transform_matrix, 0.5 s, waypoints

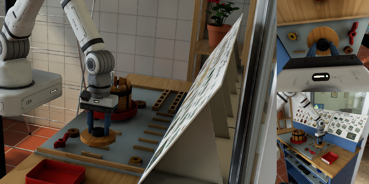R 560 -162 88, 1 -1 -100, -99 -15 0, 43. Base. Camera 1110 -1098 604, -39 86 -33, 90 43 6
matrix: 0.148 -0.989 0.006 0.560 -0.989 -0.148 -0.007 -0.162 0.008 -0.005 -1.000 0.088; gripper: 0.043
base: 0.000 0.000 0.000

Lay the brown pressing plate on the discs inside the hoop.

matrix: 0.147 -0.989 0.011 0.506 -0.989 -0.147 -0.003 -0.024 0.004 -0.010 -1.000 0.213; gripper: 0.033
